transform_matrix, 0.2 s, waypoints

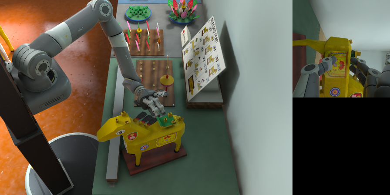R 459 -360 192, -4 -100 6, 2 6 100, 41, tips 0 -26 176, 30 126 156, 0 38 178, -30 38 178. Base. Camera -23 -949 1266, 35 52 -78, 82 -57 -1
matrix: 0.999 0.020 -0.037 0.459 -0.039 0.061 -0.997 -0.360 -0.018 0.998 0.062 0.192; gripper: 0.041; thumb: 0.000 -0.026 0.176; index: 0.030 0.126 0.156; middle: 0.000 0.038 0.178; ring: -0.030 0.038 0.178
base: 0.000 0.000 0.000

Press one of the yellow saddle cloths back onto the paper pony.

matrix: 0.999 0.016 -0.037 0.465 -0.038 0.058 -0.998 -0.334 -0.014 0.998 0.058 0.200; gripper: 0.050; middle: 0.000 0.046 0.178
base: 0.000 0.000 0.001
